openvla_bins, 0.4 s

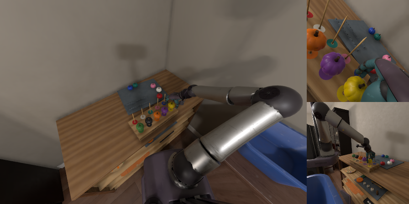R 147 22 824, 0 64 77, -82 -44 36, 73, tips 15 3 124, 24 90 126, 6 90 125, -10 40 66, -21 39 59. Base. Head -8 50. Camera 759, 0 -64 -77

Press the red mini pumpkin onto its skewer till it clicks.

124 82 83 128 128 128 192 128 128 128 128 128 128 128 128 128 128 128 128 128 128 128 128 128 128 128 128
